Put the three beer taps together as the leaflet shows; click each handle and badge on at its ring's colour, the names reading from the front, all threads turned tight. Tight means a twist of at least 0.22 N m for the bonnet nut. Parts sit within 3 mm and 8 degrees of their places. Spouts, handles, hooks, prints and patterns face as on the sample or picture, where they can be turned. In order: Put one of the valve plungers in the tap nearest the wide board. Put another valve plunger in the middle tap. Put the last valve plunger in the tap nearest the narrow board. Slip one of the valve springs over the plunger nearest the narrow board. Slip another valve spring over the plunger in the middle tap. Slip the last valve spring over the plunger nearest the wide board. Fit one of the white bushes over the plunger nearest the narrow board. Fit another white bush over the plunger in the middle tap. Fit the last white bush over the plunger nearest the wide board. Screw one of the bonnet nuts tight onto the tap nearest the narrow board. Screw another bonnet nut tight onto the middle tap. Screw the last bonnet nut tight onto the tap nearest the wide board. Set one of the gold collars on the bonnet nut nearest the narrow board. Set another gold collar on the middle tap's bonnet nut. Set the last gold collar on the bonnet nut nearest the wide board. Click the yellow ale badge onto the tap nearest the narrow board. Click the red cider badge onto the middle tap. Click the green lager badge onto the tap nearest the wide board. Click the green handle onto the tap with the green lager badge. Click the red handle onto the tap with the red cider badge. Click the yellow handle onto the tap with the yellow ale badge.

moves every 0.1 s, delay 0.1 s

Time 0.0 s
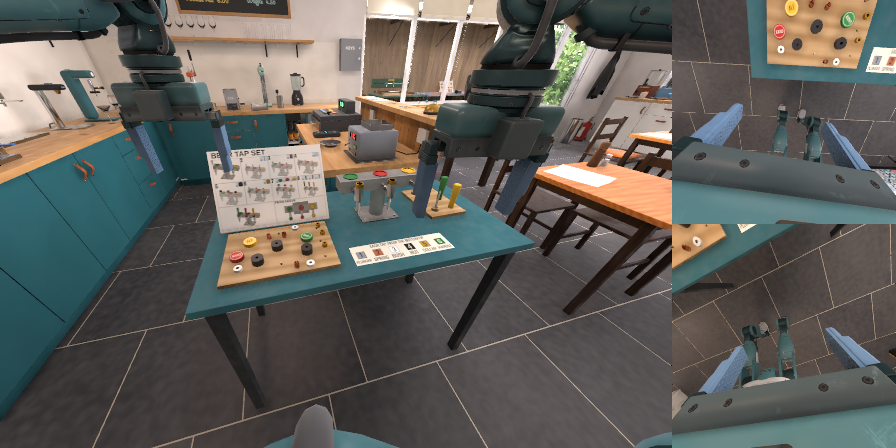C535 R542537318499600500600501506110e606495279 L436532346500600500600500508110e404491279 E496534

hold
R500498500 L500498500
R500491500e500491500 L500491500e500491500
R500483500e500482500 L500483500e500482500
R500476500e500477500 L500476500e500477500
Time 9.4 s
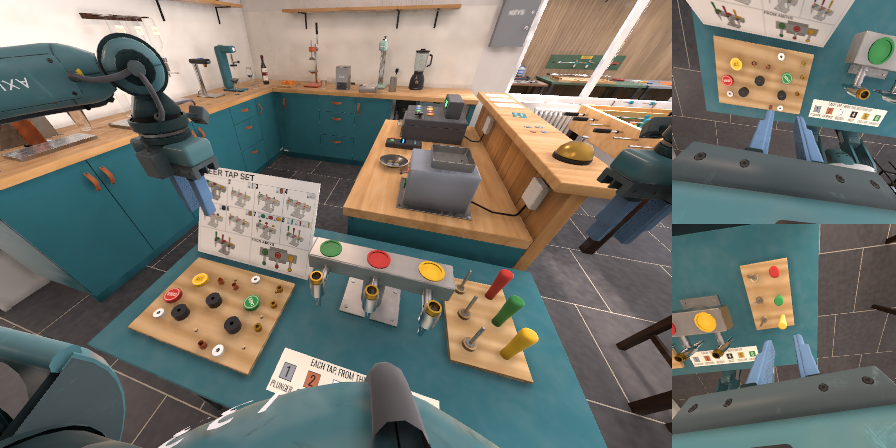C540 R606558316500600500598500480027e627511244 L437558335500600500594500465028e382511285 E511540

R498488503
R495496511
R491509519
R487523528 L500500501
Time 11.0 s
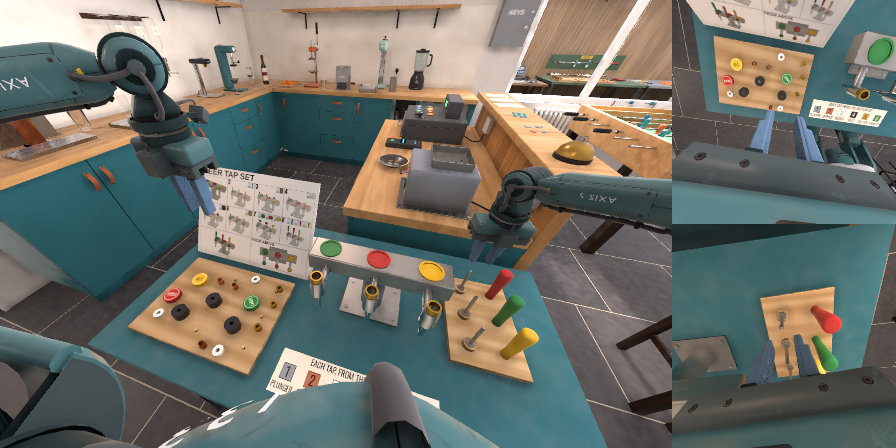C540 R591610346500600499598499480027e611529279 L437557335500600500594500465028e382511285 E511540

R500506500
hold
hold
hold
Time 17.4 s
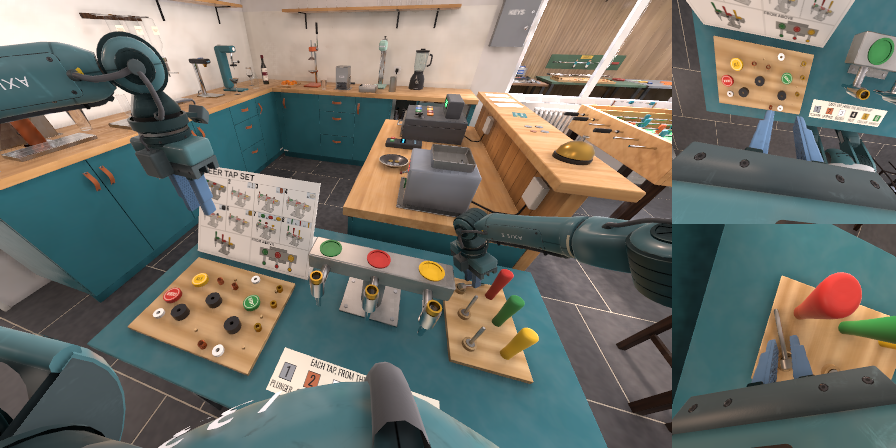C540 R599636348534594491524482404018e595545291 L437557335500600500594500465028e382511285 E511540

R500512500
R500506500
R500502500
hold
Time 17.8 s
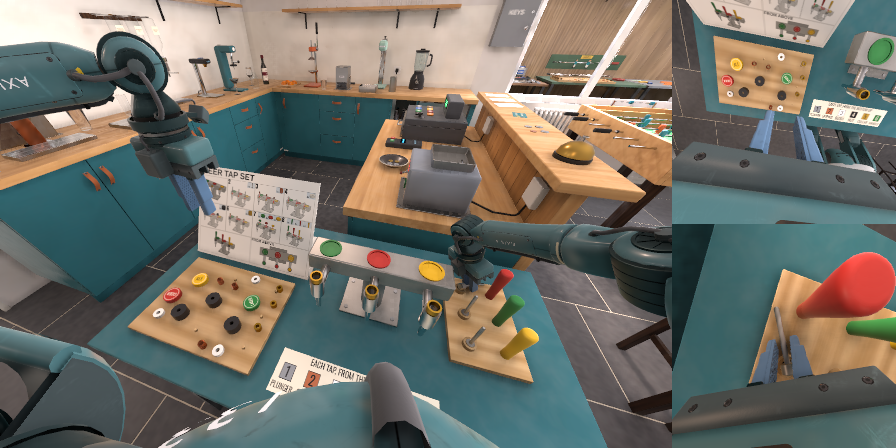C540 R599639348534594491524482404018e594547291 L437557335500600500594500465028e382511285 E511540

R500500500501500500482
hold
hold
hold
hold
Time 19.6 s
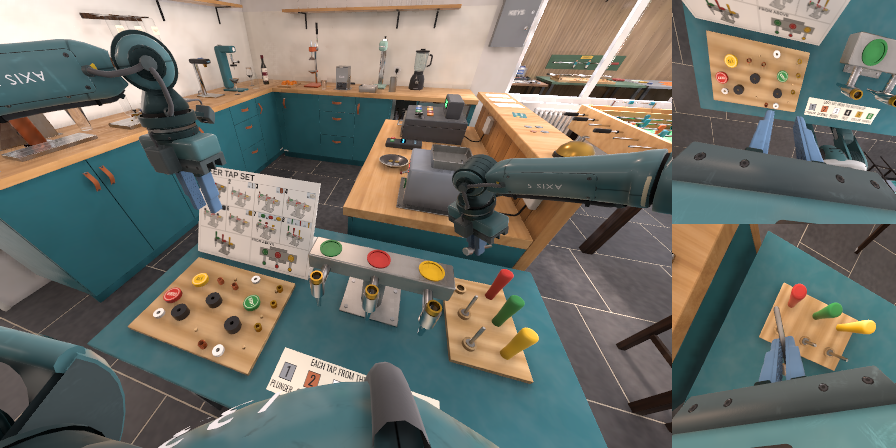C540 R582594346540591504543484411006e598515286 L442557337504600491594493468028e387508291 E511540

R456473498507470492500 L519497506487496493500
R453476498509468493500 L519497505487495493500
R454480498509468494500 L518497504488495493500
R454482498510468496500 L517497504488496493500e514499513
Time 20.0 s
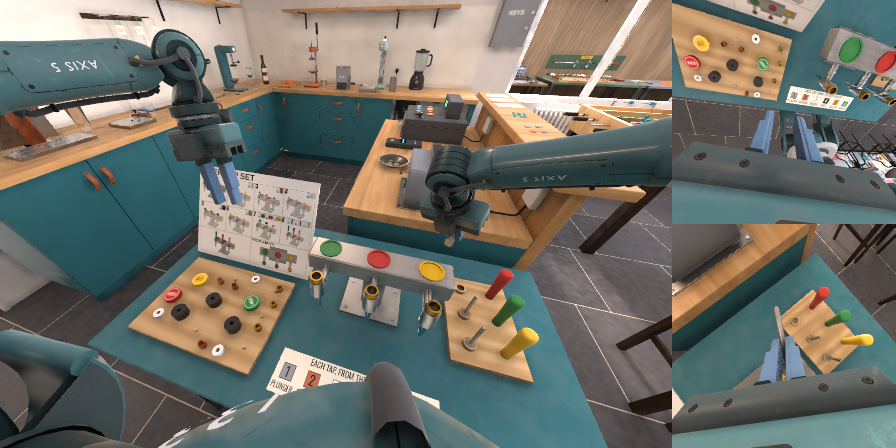C540 R563583345542584533577486438006e594506284 L451555339516595473595478477028e394507298 E511540

R454484499511468497500 L516497505488496493500
R454485498511467498500e496488496 L516496505488495492500
R452486497511467499500e498490496 L516496504488495492500
R449485496511467501500e500495497 L516496504488495492500
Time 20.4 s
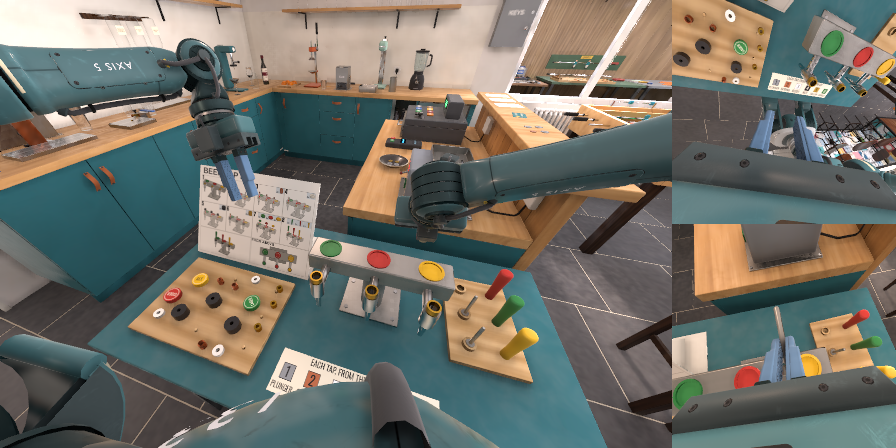C540 R543576345522575562597489479006e593501283 L457554341528586458593464488028e400509304 E511540

R448485496511468503500e503499498 L517496505488496492500
R447484495511468504500 L517496506488496491500
R445484493510468505500 L518496506489495491500
R443483491509469506500 L518496506489495491500
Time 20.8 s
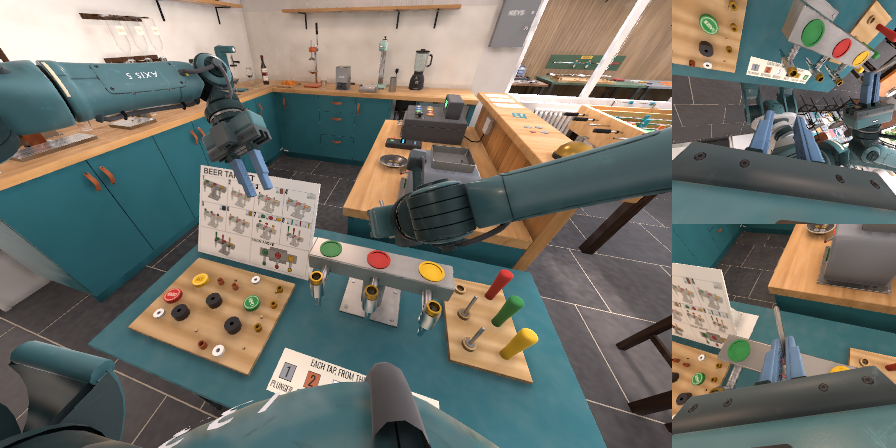C540 R520570343485563576597492525006e593502283 L465552344541573446588452502028e405513309 E511540

R444483491508472506500 L519495507489495491500
R446484491507475506500e490506508 L520495508489495491500
R455487493505482505500 L522495509490496491500
R467490495502488503500 L521495509491497492500
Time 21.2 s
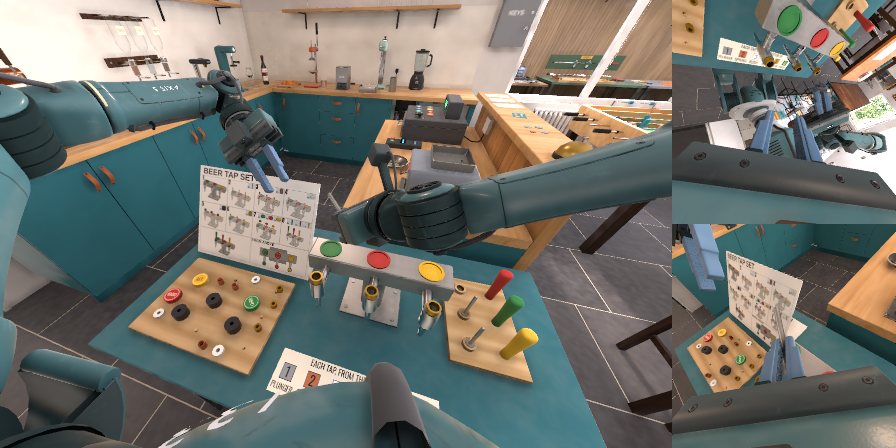C540 R496562339451552570580494560006e590504286 L473550347554557438580442516028e411518314 E511540

R482494497501494502500 L513497505495498496500
L505499501
hold
hold
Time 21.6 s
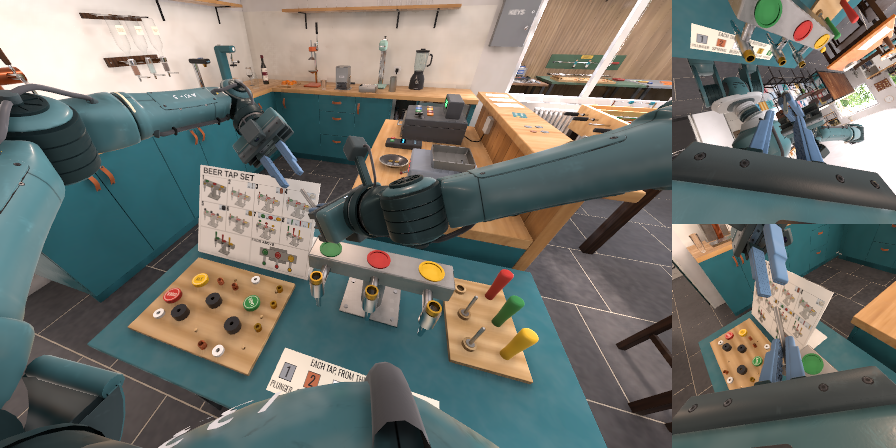C540 R489560337445550567575495566006e589505287 L478549349558550436576439522028e414519316 E511540

hold
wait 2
R501500501
hold
hold
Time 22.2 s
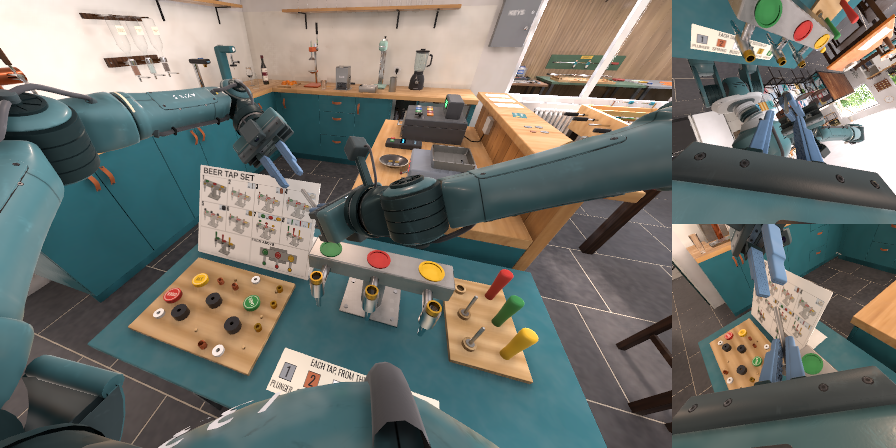C540 R490560338445550567575495566006e589505287 L478549349558550436576439522028e414519316 E511540

hold
L507503495
L514507490e497498497
L516510486e496499498
L514510485e495499498
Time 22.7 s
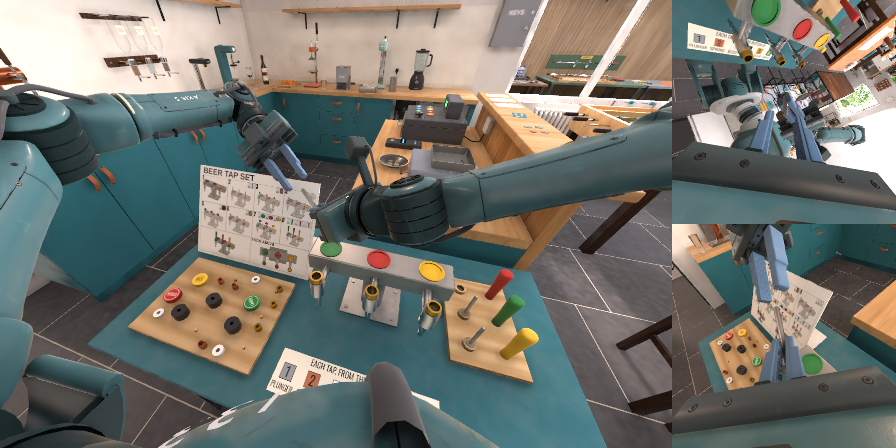C540 R490560338445550567575495566006e589505287 L482551346558550436576439522028e413519315 E511540

R499500500 L512509487e496500498
L509507491e498500499
L505505495
hold
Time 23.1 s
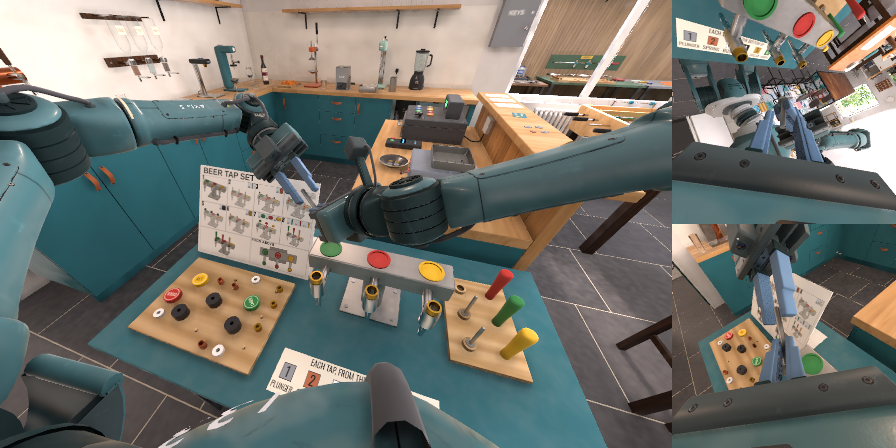C540 R490561338445550567575495566006e589505287 L486554341558550436576439522028e412519315 E511540

hold
hold
L500500500500500499472
hold
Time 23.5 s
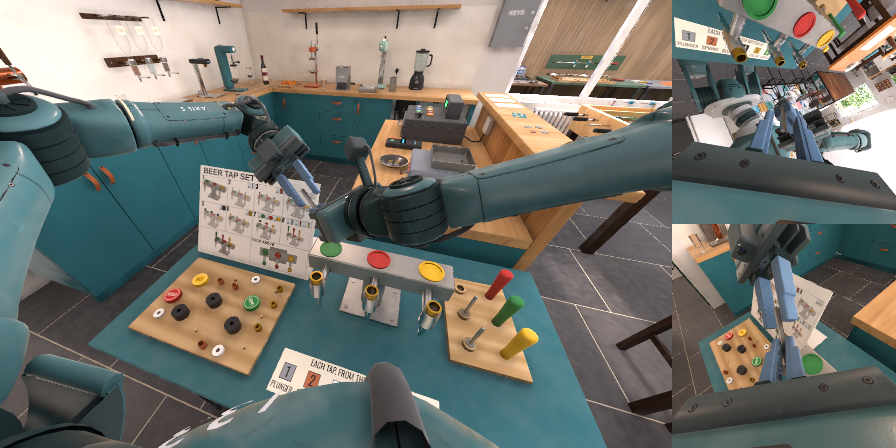C540 R490561338445550567575495566006e589505287 L486555341559550436576439522024e411519315 E511540

hold
hold
L500499500
hold
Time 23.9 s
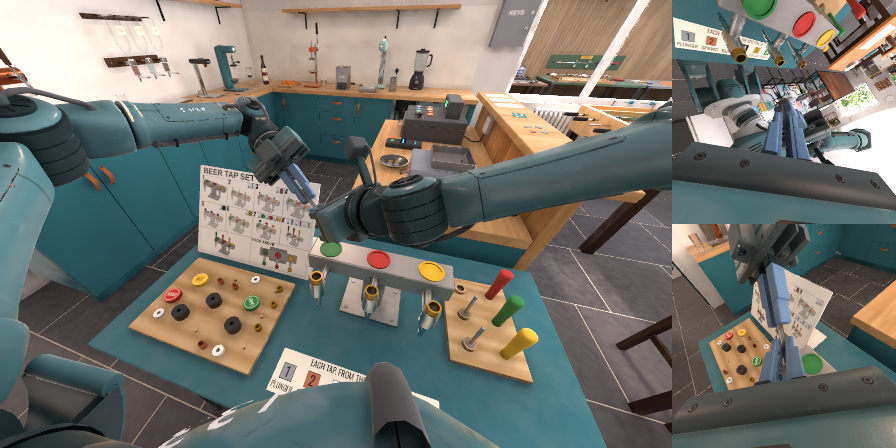C540 R490560338445550567575495566006e588504287 L486555341558550436576439521007e411519315 E511540

hold
hold
R500501500500500500522
hold
hold
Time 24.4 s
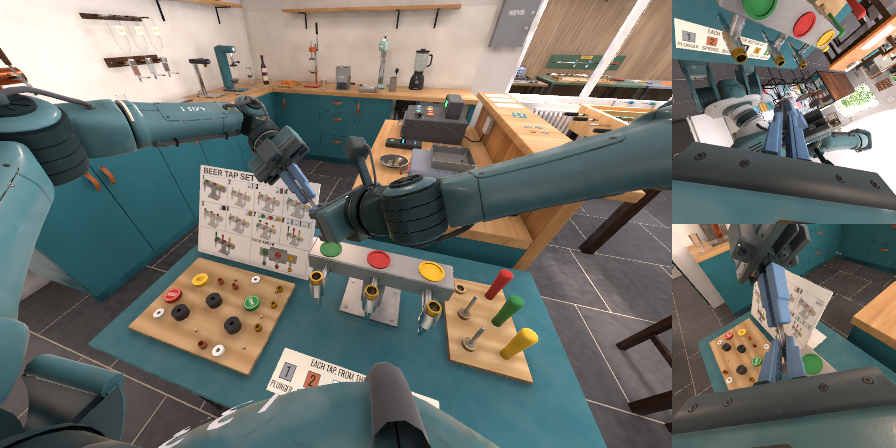C540 R490561338445550567575495566017e588505287 L486555341559550436576438521007e411519315 E511540

hold
hold
hold
R503496497
R507489491
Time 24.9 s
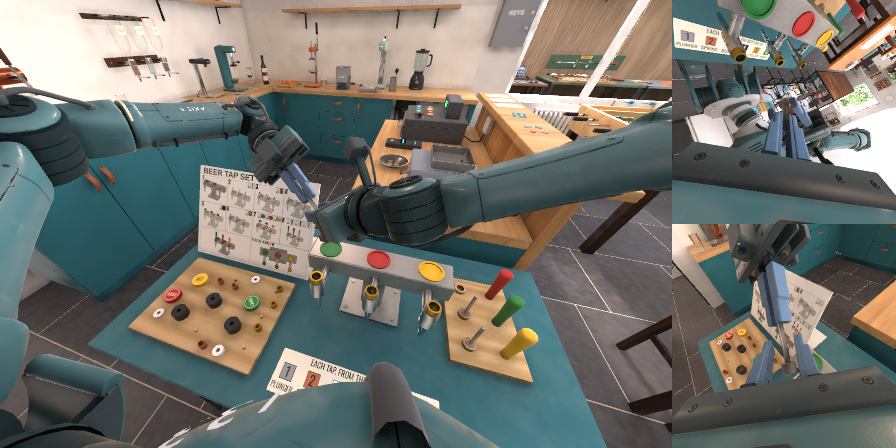C540 R490561338445550567575495566028e589504286 L486555341559550436576438522007e411519315 E511540

R515483485
R524481481499500500500
R535487481496502498500
R544500484493503494500e523476462
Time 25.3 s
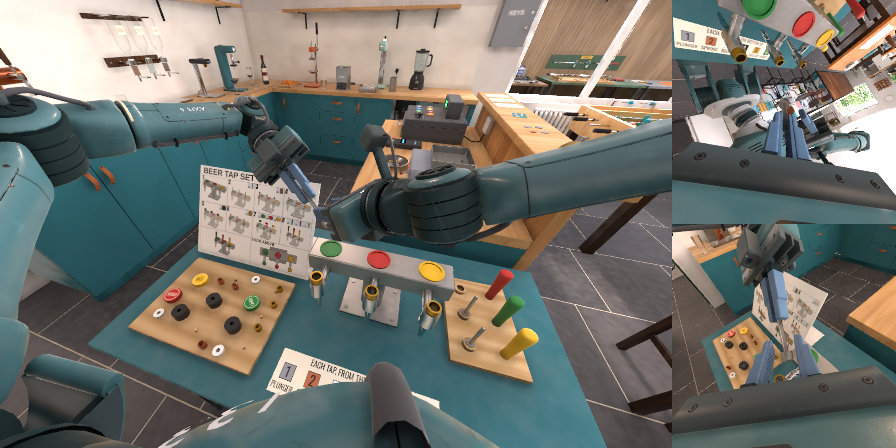C540 R498554331445551566575496566028e598498276 L486555341559550436576438522007e411519315 E511540

R551511487489504491500 L500502497502501502500
R554517489486506489500 L501505492506503506500
R553518490484507489500e515489471 L502506490509504509500
R550518490483507488500e521508482 L502506490511504509500
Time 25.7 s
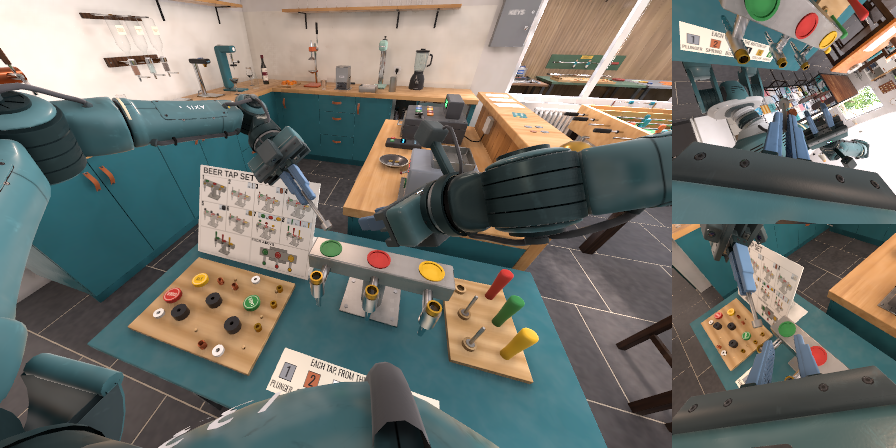C540 R519558326458568560579496561028e605489261 L487556339554557438580442516007e411516314 E511540

R549520490482507488500 L501506491511505509500
R546522489482506489500e517515492 L500506493511505508500
R544522489482506489500e517520497 L500505493511505508500
R543525489482507490500e516524501 L501505493511505508500
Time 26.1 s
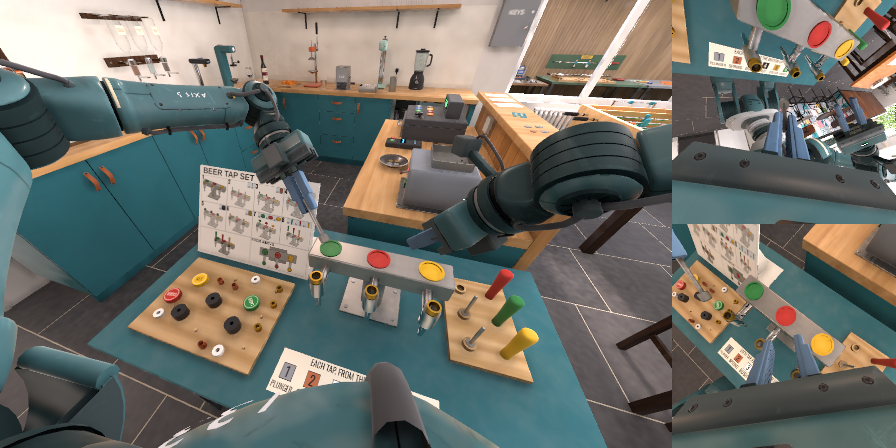C540 R537565322473585546584497554028e612494257 L487558335543571444587450503007e411512313 E511540

R543527489482507490500e513522502 L501505494511505508500
R543530488481507490500e511523504 L500505495512504508500
R541533487482507492500e511527504 L500505495512504508500
R540536487483506493500e511528503 L500504495511505508500
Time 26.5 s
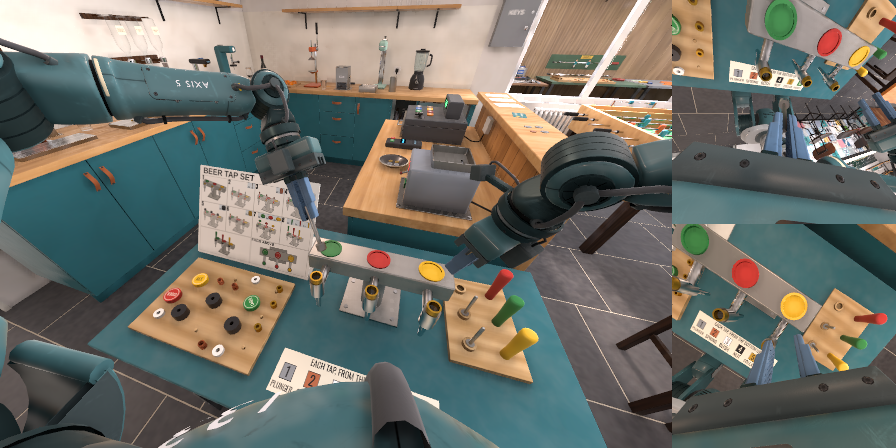C540 R558578316491598519589499545028e619507258 L487561333529586457592463488007e413505310 E511540

R539538488486505494500e511529501 L501504495511505507500
R537540489490504495500e512530497 L501504495512505507500
R531537491494502497500e510523494 L500504494512505507500
R524530493e509518491 L500504494512505507500
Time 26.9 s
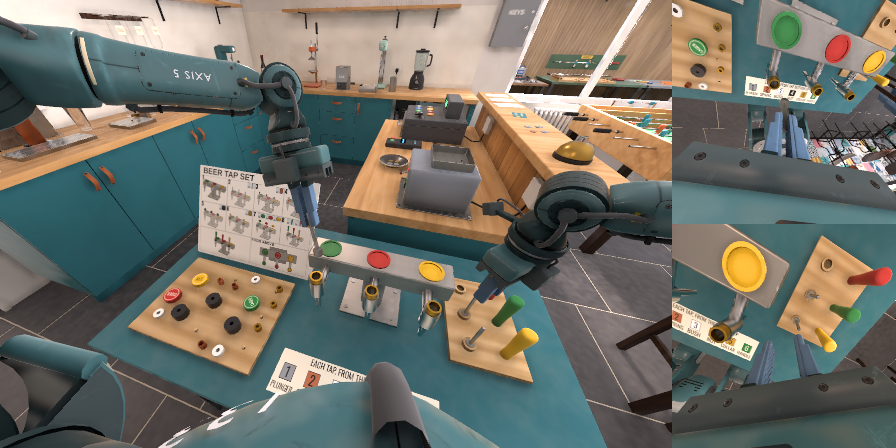C540 R574596310499600501592501539028e624519256 L487563330516594471594477476007e415499308 E511540

R515518496e507512491 L500505495512504506500
R507509498e503507496 L500507495513504506500
Re501502499 L501509495513505506500
L501511495512505505500
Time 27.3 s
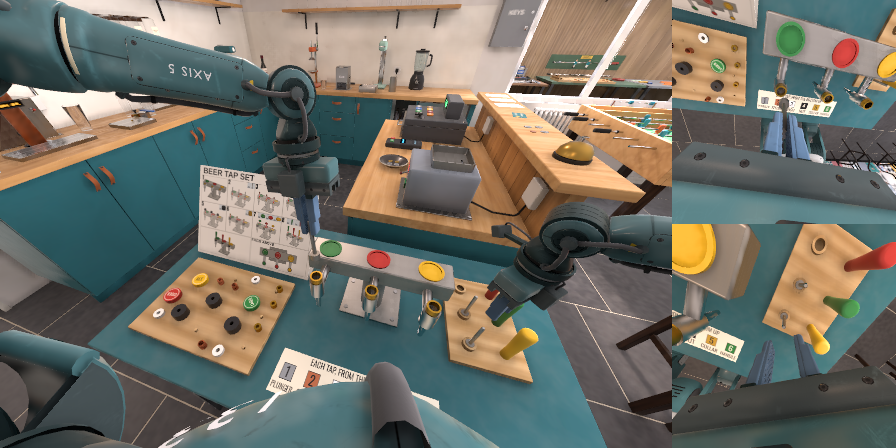C540 R580602309500600500592500539028e626523254 L488565328507599487594489468007e417495306 E511540

L501515496509504504500
L501520496e508498501
L501518497
L500509499
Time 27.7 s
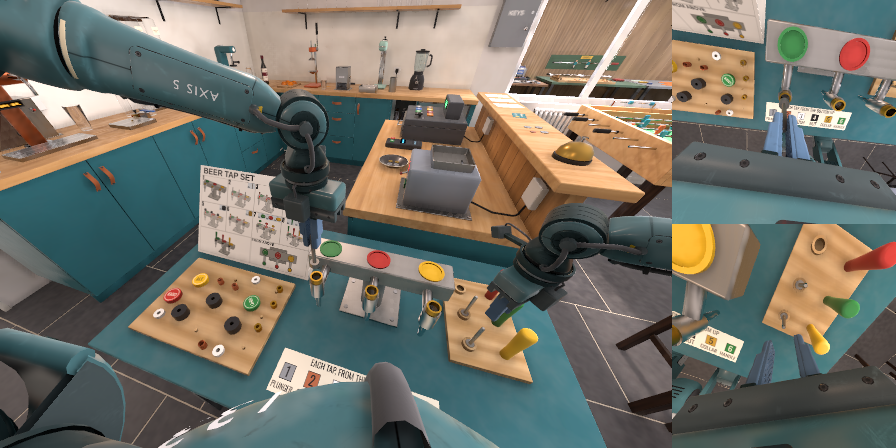C540 R580602309500600500592500539028e626523254 L488573326500600500592500462007e421492306 E511540

hold
hold
hold
L501505499
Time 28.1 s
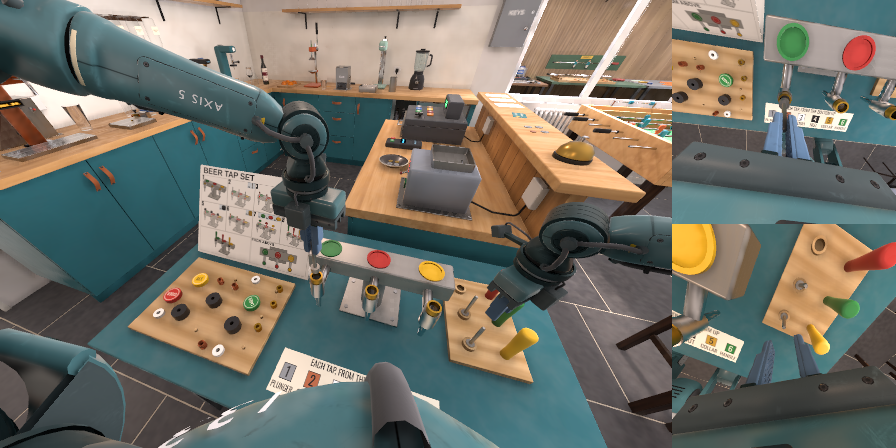C540 R580602309500600500592500539028e626523254 L488574326500600499592500462007e421492306 E511540

L501509499
L501509499
L501506500
L500506500
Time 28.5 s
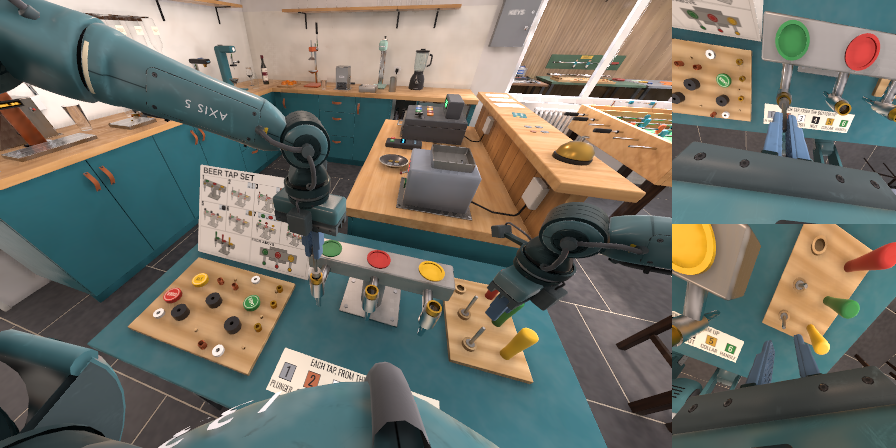C540 R580602309500600500592500539028e626523254 L489577326500600499592500462007e422493307 E511540

L500507500
hold
hold
L500500500
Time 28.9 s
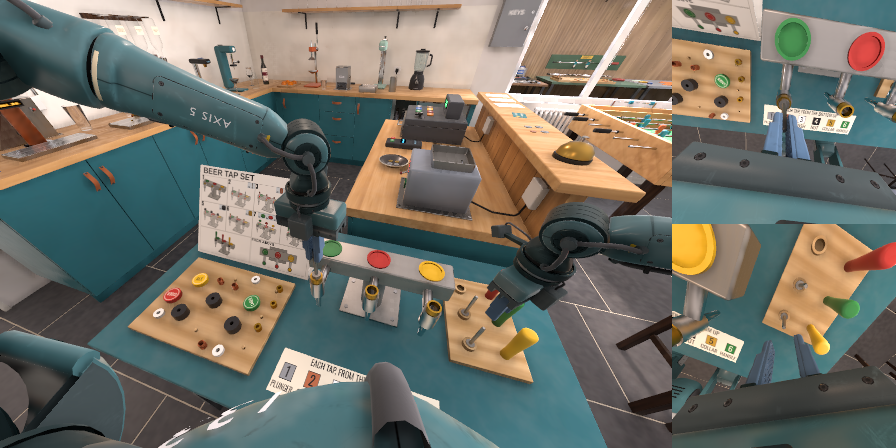C540 R580602309500600500592500539028e626523254 L489579326500600499592500462007e423494308 E511540

hold
L500501500
L500509500e499507505
L500517499e498515509
L500518500
L500513500
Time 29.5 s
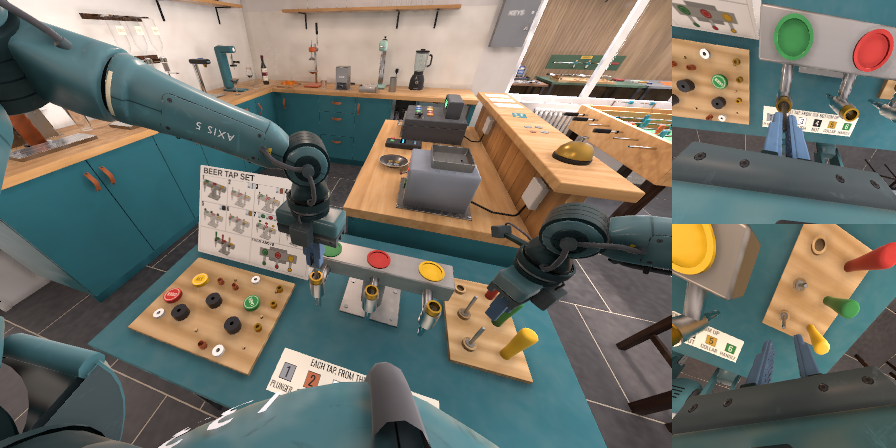C540 R580602309500600500592500539028e626523254 L489585326500600499593500462007e422499311 E511540

L500507500
hold
hold
hold
R500497500 L500501499500500500521
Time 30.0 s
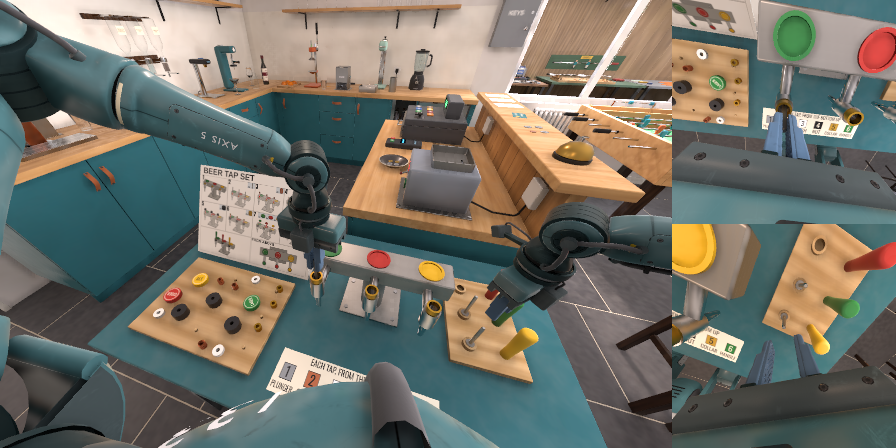C540 R580602309500600500592500539028e626523254 L489587326500600500592500462007e423499311 E511540

R500496500 L500499499
R500509500 L499488500
R500524500 L497476502500499500500
R500530500 L491473505
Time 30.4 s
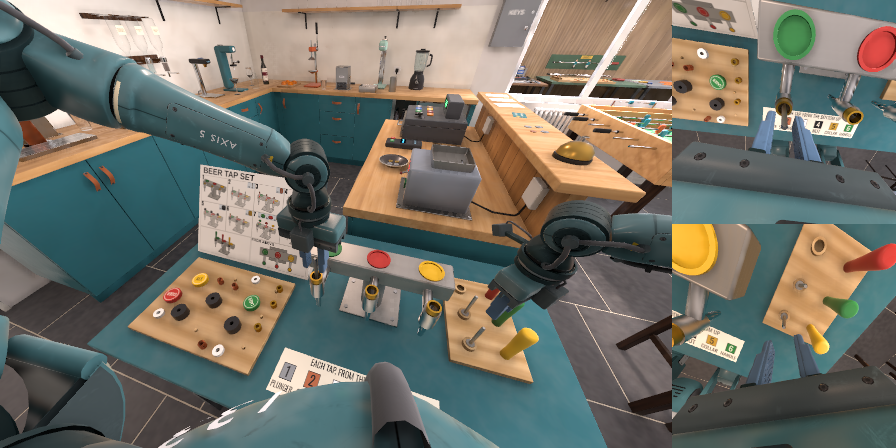C540 R580605309500600500592500539028e626524255 L488583326500600500593500462028e421498310 E511540

R500526500500501500500 L482479508500498500500
R500516500 L469493512500497500500
L460509515500496500500e463522494
L456520517500495500500e459534496
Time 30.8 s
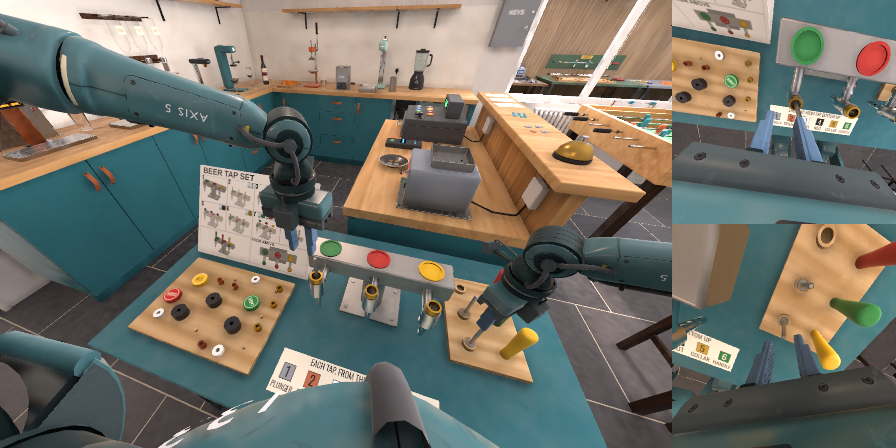C540 R580614309500600500592500538028e625527257 L478577330500600500594500465028e409501306 E511540

L455527517500495500500e464534494
L455530518500495500500e466534491
L456529517500495500500e471532489
L456529517501495501500e473532487
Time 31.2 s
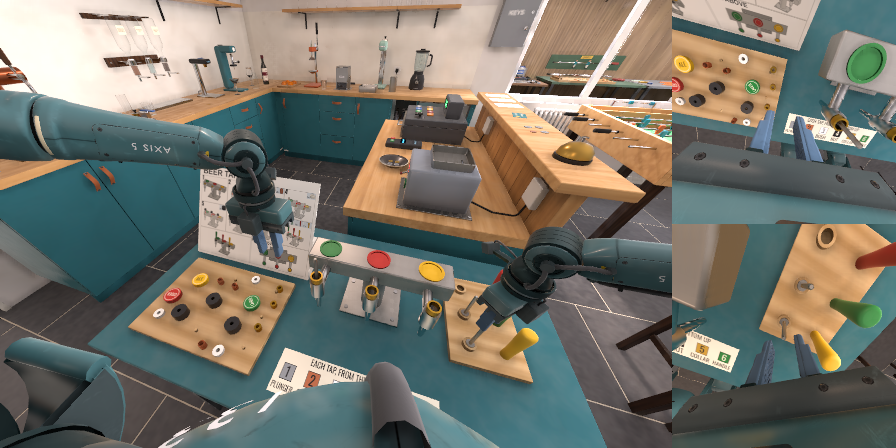C540 R580614309500600500592500538028e626527257 L459589338501600499596499473028e394516302 E511540

L457528517501496501500
L463525514500497500500
L473518511500498500500
L485510506
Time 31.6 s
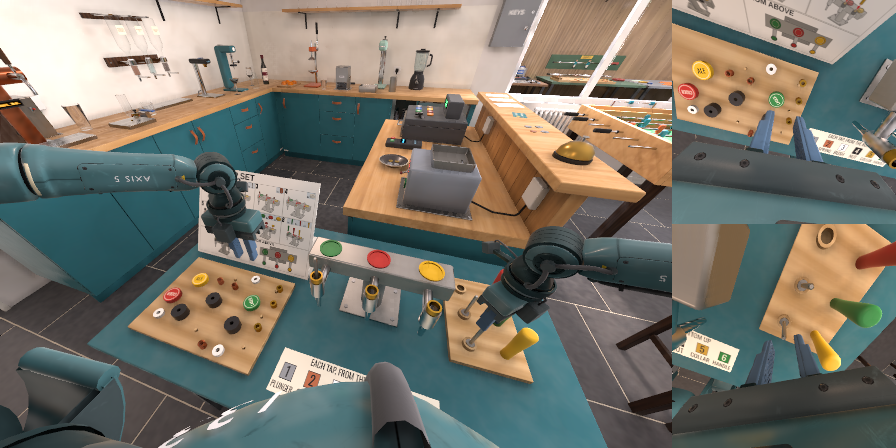C540 R580613309500600500592500538028e626527257 L442600344501600499598499478028e387524298 E511540

hold
hold
hold
hold
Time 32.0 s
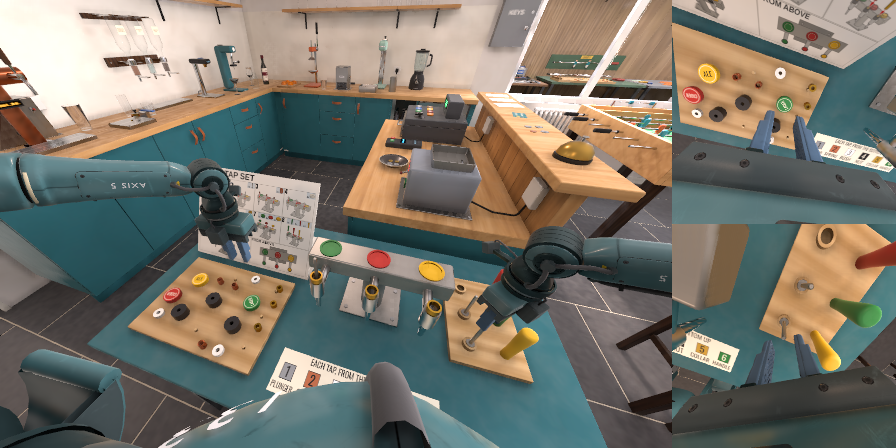C540 R580613309500600500592500538028e626527257 L440601345500600500598500478028e386525297 E511540

R500507499
R500515498e501512501
R500520498
R500521499
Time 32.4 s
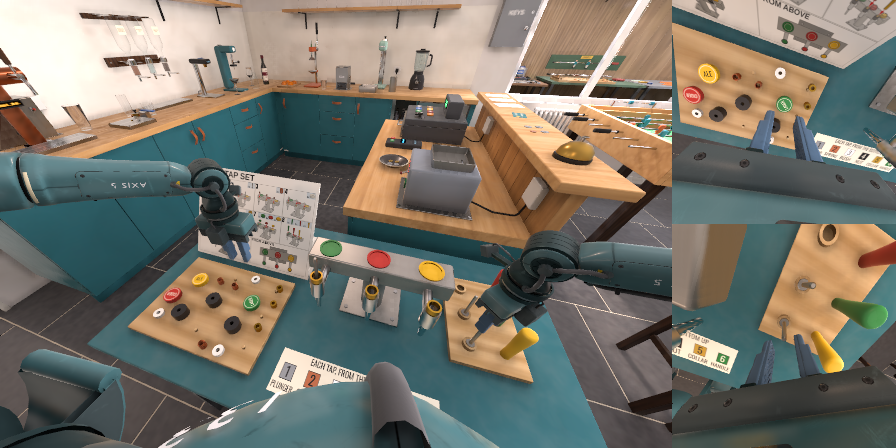C540 R580616308500600500592500538028e626529258 L440601345500600500598500478028e386524297 E511540

R500518500
R500513500
R500507500
hold
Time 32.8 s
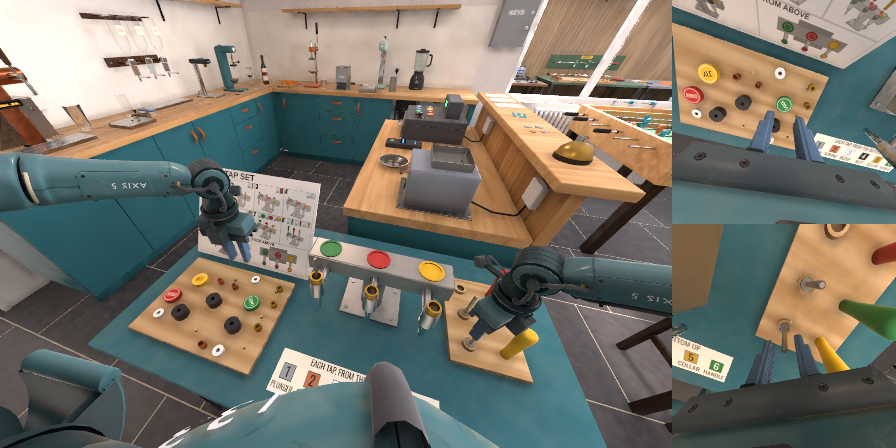C540 R580624308500600500592500538028e625534259 L440601345500600500598500478028e386525297 E511540

hold
R500500500500500500471
hold
hold
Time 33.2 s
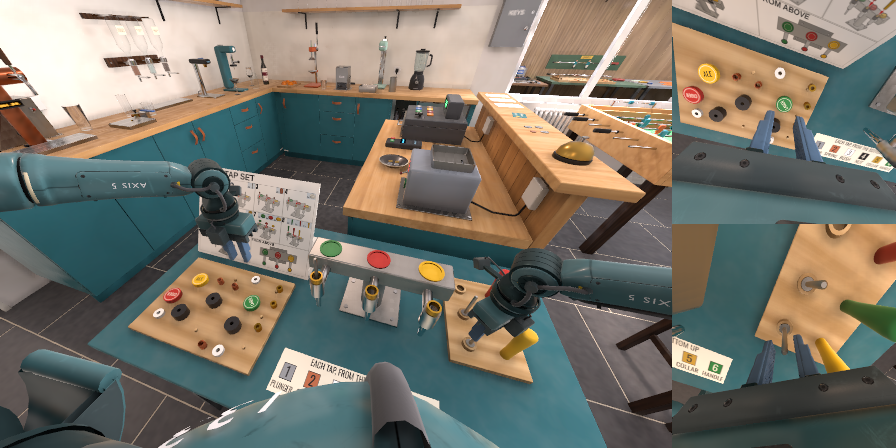C540 R580625308500600500592500538017e625534260 L440601345500600500598500478028e386525297 E511540

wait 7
R500499500
hold
hold
hold
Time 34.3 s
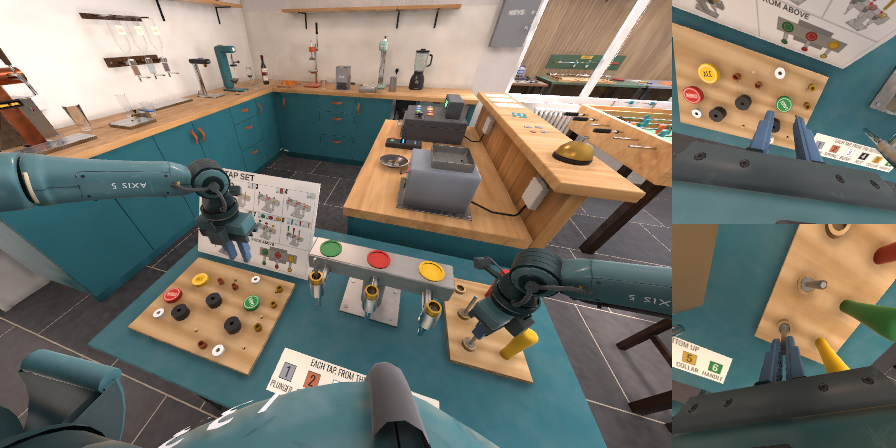C540 R580625308500600500592500538006e625534259 L440601345500600500598500478028e386525297 E511540

R500489500
R500476500
R498462500
R496452500
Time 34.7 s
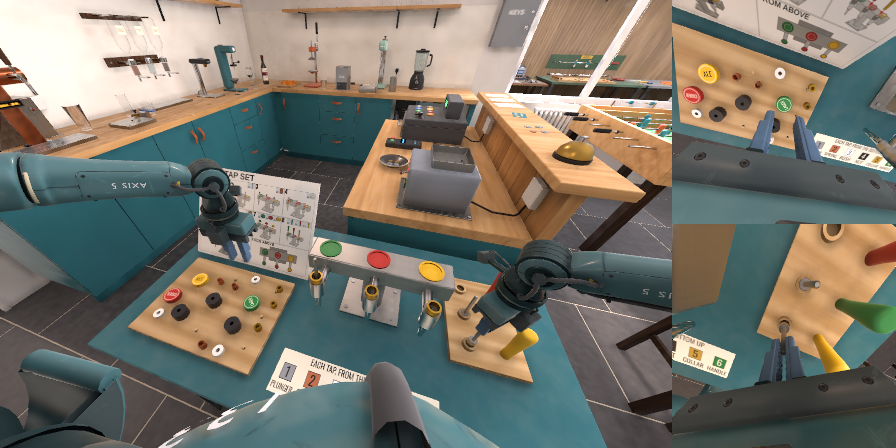C540 R580615308500600500592500538006e626530257 L440601345500600500598500478028e386525297 E511540

R492449501
R487449502e497477499
R481451502
R475454504
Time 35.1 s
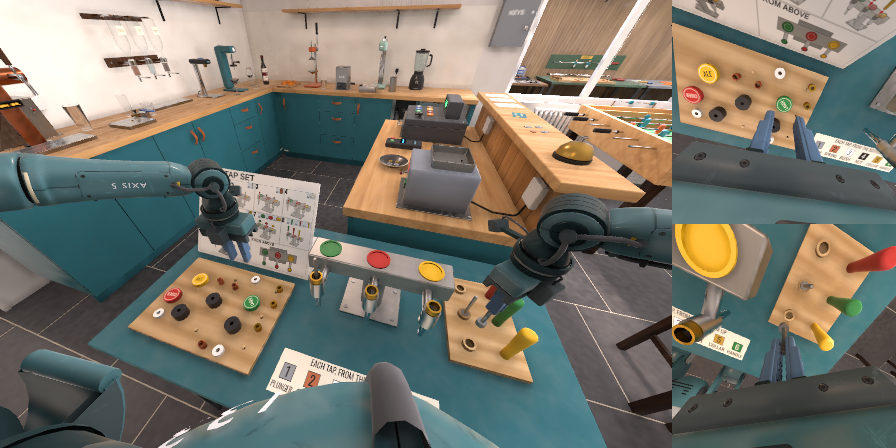C540 R574593309500600500592500538006e625521256 L440601345500600500598500478028e386525297 E511540

R468460505
R462464506500500499500
R457471507e475478528
R455477507e471479529
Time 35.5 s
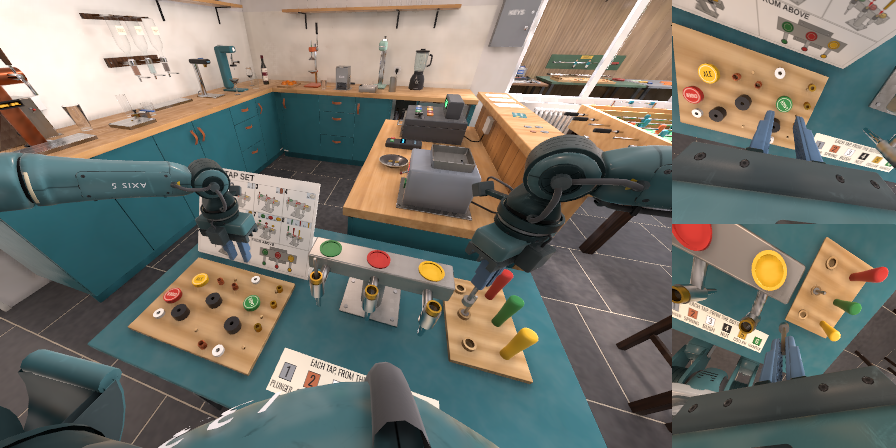C540 R558578312501600500592499538006e617512265 L440601345500600500598500478028e386525297 E511540

R451482508e468482530
R449486508e465486530
R449489508e462488529
R449492508e461490527
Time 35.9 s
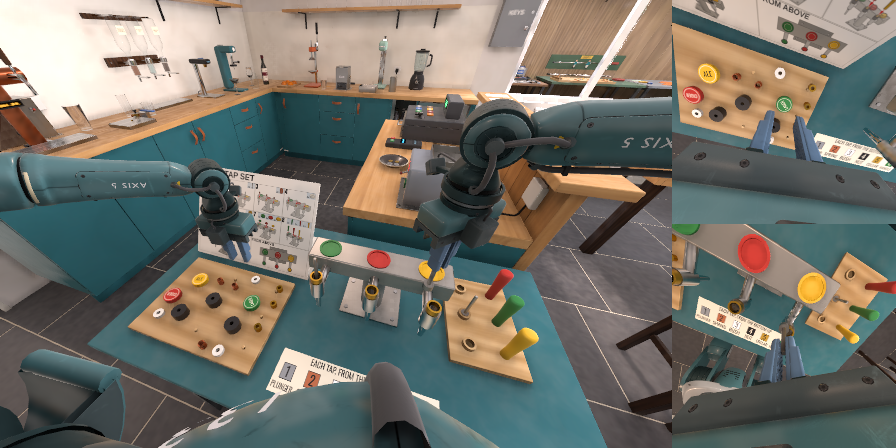C540 R537571315501600500592500538006e602506278 L440601345500600500598500478028e386524297 E511540

R452498507e461494525
R458505507e465499521
R471511505
R485515502
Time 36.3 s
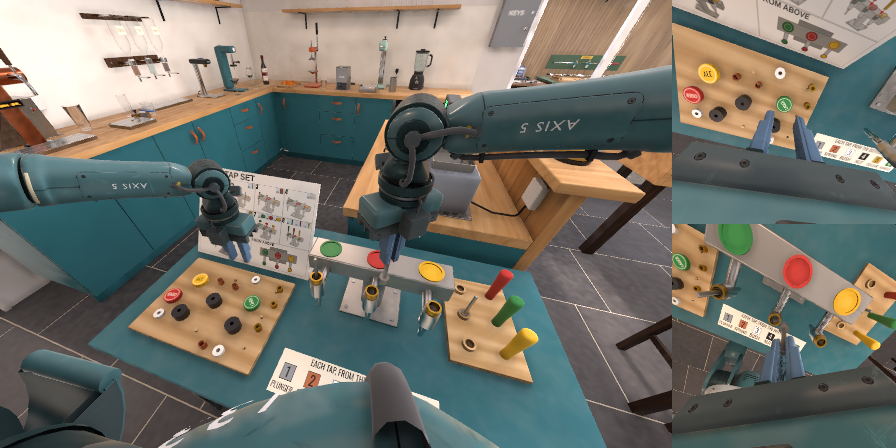C540 R519573318500600500592500538006e587505288 L440602345500600500598500478028e387525297 E511540

R496511501
hold
hold
hold
R498504499
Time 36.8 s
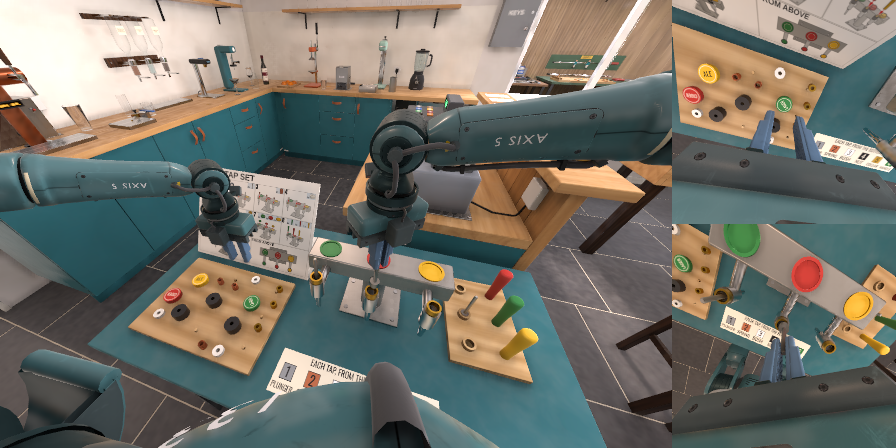C540 R518576318500600500592500538006e586506289 L440602345500600500598500478028e386525297 E511540

R496509498
R497509498
R499506500
R500506500
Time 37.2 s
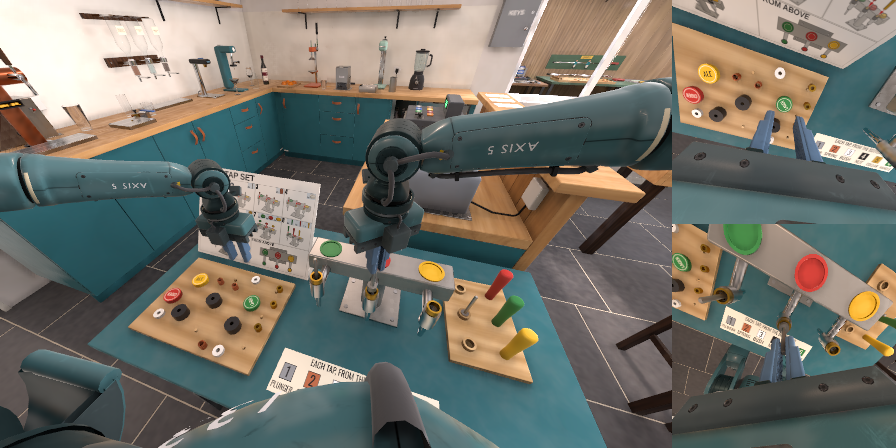C540 R517579317500600500592500538006e585508290 L440602345500600500598500478028e386525297 E511540

R500507500
hold
hold
hold
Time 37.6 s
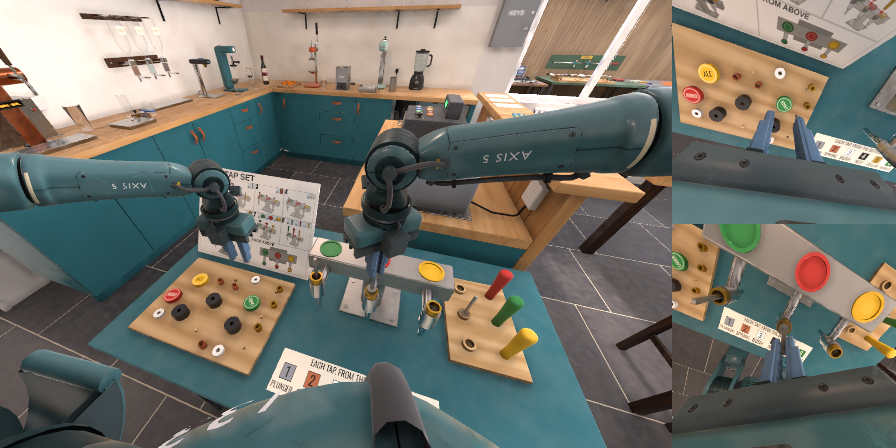C540 R517581317500600500592500538006e585509290 L440602345500600500598500478028e386525297 E511540

R500509500
R500518500
R500519501
R500514500
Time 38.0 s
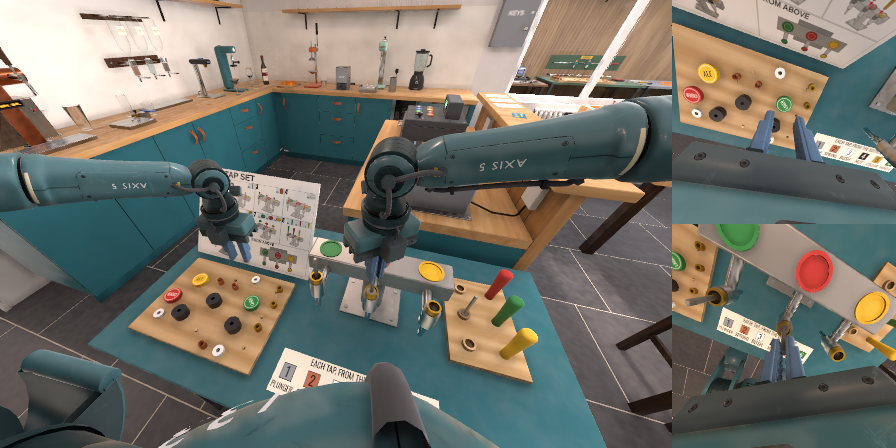C540 R517586317500600500592500538006e585511292 L440602345500600500598500478028e386525297 E511540

R500507500
hold
hold
R500502500500500500522
